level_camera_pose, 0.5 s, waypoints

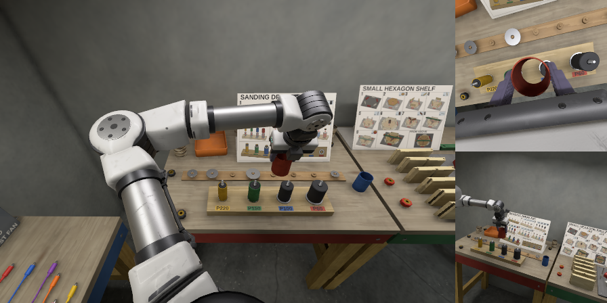R 168 410 441, -1 92 38, 100 0 1, 55. Base. Head 0 41. Camera 634, 0 66 75, 100 0 0
R542602360499592538600500501055 B500500500 E500500

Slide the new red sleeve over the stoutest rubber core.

R573602359499592538600501500053
